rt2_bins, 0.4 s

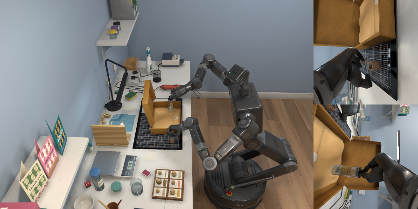R 553 -171 207, 73 -34 -60, 53 83 17, 0, tips 16 40 124, 17 52 126, 6 45 64, -10 43 57, -22 42 52. L 548 112 51, 41 37 -84, -67 74 0, 30, tips 16 -16 107, 16 -78 108, 6 -44 74, -10 -41 66, -21 -39 59. Base. Camera 494 1442 1436, 8 -78 -63, -100 -7 -5

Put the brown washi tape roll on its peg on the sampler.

0 128 128 128 128 128 128 255 128 128 128 128 128 128 128 128 128 128 128 128 128 128 128 128 129 113 128 128 128 197 129 124 128 129 132 128 128 128 128 128 128 128 128 128 128 128 128 128
